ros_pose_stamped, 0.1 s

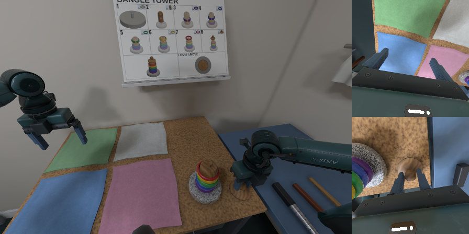R 309 -301 836, 0 0 -100, 0 -100 0, 33. L 502 284 981, 0 0 -100, 0 -100 0, 110. Base. Head -12 35. Camera 116 -18 1307, 80 -17 -57, -21 -98 0
right_pose: {position: {x: 0.3090, y: -0.3013, z: 0.8364}, orientation: {x: -1.000, y: 0.001, z: 0.000, w: 0.002}}
right_gripper: {position: 0.0328}
left_pose: {position: {x: 0.5017, y: 0.2843, z: 0.9810}, orientation: {x: 1.000, y: 0.000, z: 0.000, w: 0.000}}
left_gripper: {position: 0.1100}
base: {forward: 0.0000, left: 0.0000, turn_left: 0.000}
head: {pan: -0.208, tilt: 0.609}

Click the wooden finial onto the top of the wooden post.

right_pose: {position: {x: 0.3089, y: -0.3012, z: 0.8367}, orientation: {x: -1.000, y: 0.000, z: 0.000, w: 0.002}}
right_gripper: {position: 0.0003}
base: {forward: -0.0002, left: 0.0000, turn_left: 0.000}
head: {pan: -0.208, tilt: 0.611}
